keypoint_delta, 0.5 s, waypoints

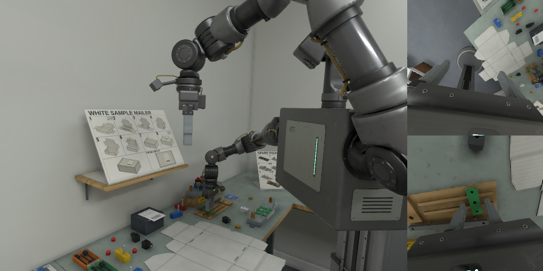R 52 562 1278, 0 100 0, -52 0 -85, 42. L -41 83 630, 0 100 0, -8 0 100, 110. Camera 605, 0 12 99, 100 -3 0

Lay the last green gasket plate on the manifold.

R499515502502501500502501500 L500500500499500499500500500
